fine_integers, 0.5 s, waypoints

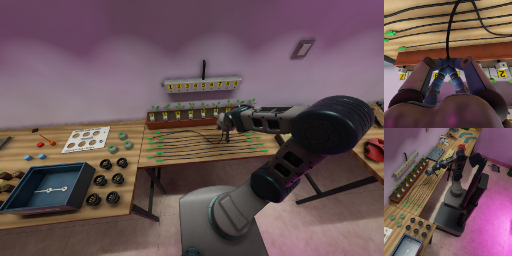R 509 -108 143, 59 -12 -80, 70 58 42, 0, tips 0 -12 160, 14 0 160, 0 6 157, -9 0 158. Base. Head -8 50. Camera 15 152 725, 64 -9 -77, -14 -99 0
50913,-10841,14306,11917,22157,2344,0,0,-1197,15967,1372,0,15971,0,611,15742,-893,0,15826,0,0,0,-1405,8717

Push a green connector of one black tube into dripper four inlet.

56648,-9743,12633,11023,22687,2806,0,0,3252,12106,-4211,0,9776,0,-4474,9707,4265,0,9801,-1,0,2,-1414,8707
